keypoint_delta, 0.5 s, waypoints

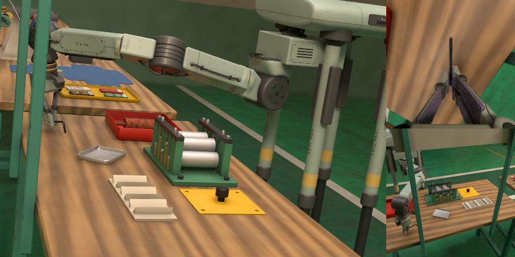R -364 442 1860, 17 98 8, -75 18 -64, 3. Base. Camera 474, 3 22 98, 99 -13 0

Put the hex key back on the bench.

R497511497518493515496501496 B500500500
